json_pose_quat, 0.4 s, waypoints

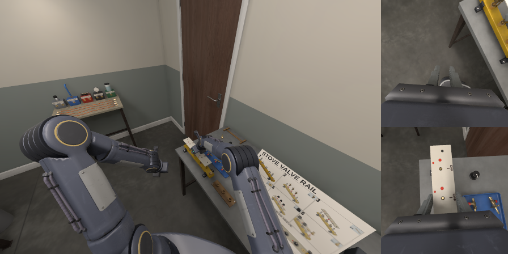R 654 141 97, 39 32 -86, 73 -67 8, 55. L 415 297 132, 35 10 -93, 26 -97 0, 24. Base. Head 15 39. Camera 57 24 798, 75 20 -63, 26 -97 0
{"right": {"position": [0.654, 0.141, 0.097], "rotation": [0.069, -0.879, -0.398, -0.255], "gripper": 0.055}, "left": {"position": [0.415, 0.297, 0.132], "rotation": [0.026, -0.975, -0.128, -0.180], "gripper": 0.024}, "base": [0.000, 0.000, 0.000], "head": [0.261, 0.673]}

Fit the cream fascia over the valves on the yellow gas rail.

{"right": {"position": [0.654, 0.141, 0.095], "gripper": 0.046}, "left": {"rotation": [0.026, -0.975, -0.128, -0.181]}}
